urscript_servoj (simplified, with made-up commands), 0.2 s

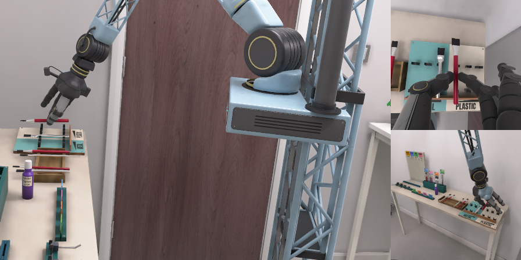R joints 36 47 19 111 -165 0 -149, 753 -206 787, 45 4 -89, 29 -95 10, 5, tips 0 -15 175, 30 101 174, 0 13 178, -30 101 174. Torso joints 478. Camera 203 1550 1310, 3 -96 -28, -99 -7 11
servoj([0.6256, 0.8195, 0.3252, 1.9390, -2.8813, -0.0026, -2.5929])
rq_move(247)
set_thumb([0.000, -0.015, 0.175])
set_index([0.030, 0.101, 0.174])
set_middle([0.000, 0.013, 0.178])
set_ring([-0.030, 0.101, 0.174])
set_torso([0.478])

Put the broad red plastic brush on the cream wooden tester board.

servoj([0.6734, 0.8538, 0.3255, 1.8625, -2.8818, -0.0544, -2.6442])
rq_move(255)
set_thumb([0.000, -0.003, 0.170])
set_middle([0.000, -0.008, 0.168])
